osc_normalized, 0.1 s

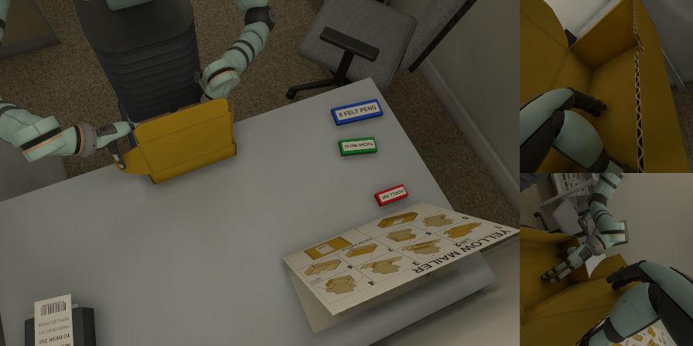R 542 -111 997, 31 33 -89, -37 91 21, 81, tips 13 -10 103, 18 89 104, 4 89 105. L 465 46 813, 2 -1 -100, -60 80 -2, 81, tips 13 7 103, 18 -90 104, 3 -90 104. Base. Camera 958 -45 1760, -32 20 -93, 39 92 6

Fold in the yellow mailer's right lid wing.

[0.000, -0.002, -0.002, 0.000, 0.000, 0.000, -0.99, 0.000, 0.000, 0.000, 0.000, 0.000, 0.000, 0.000, 0.000, 0.000, 0.000, 0.000, 0.000, 0.000, 0.000, 0.000, -1.00, 0.006, 0.004, -0.004, 0.000, 0.000, 0.000, 0.000, 0.000, 0.000, 0.000, 0.000, 0.000]
